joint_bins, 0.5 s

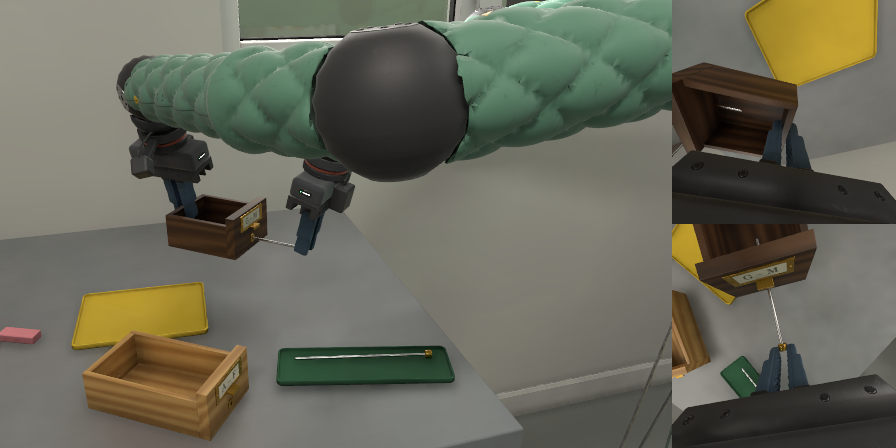R joints 80 -15 -95 77 66 -83 83, 647 451 122, 25 5 -97, 20 -98 0, 11. L joints 81 62 -89 85 99 -74 122, 848 496 143, 6 -25 -97, 98 21 0, 8. Torso joints 767. Camera 143 1114 517, 51 -76 -40, -83 -56 1

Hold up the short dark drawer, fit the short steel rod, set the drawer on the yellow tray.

129 123 130 101 131 135 107 1 128 128 128 128 128 128 128 1 128
